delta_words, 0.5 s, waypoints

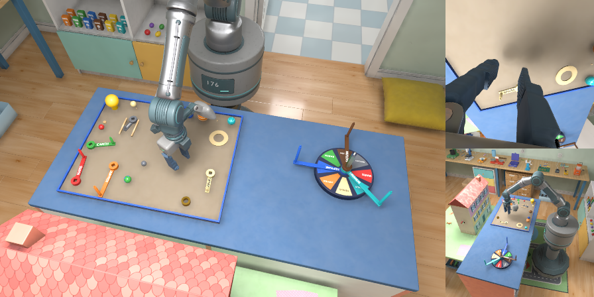R -142 914 589, 7 99 8, 64 -11 76, 40. Base. Camera 1009, -1 83 56, 100 1 0

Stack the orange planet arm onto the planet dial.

R left 151 down 28 away 4 cw 33 tipleft 1
